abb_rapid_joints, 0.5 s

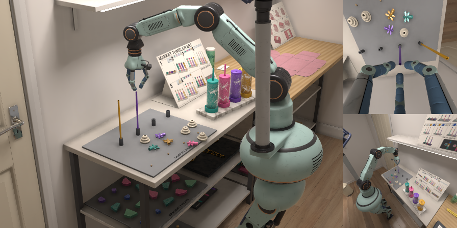R joints -15 38 69 -1 68 -36, 586 157 262, 0 0 -100, 62 79 0, 24, tips 0 -20 146, 17 10 147, -17 10 147. Torso joints 312. Base. Camera -680 1596 1057, 53 -72 -44, -80 -59 0
MoveAbsJ [-15.1,38.1,69.1,-1.4,67.9,-36.4], vmax, fine, tool0;
g_MoveTo 24.0;
Set_thumb [0.0,-20.0,146.4];
Set_index [17.3,10.1,146.8];
Set_middle [-17.3,10.0,146.5];
Set_torso [311.7];
Set_base [0.0,0.0,0.0];

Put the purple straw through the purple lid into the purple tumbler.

MoveAbsJ [-15.0,40.2,71.7,-1.4,63.2,-36.3], vmax, fine, tool0;
g_MoveTo 24.1;
Set_index [17.4,10.1,146.8];
Set_middle [-17.5,10.0,146.5];
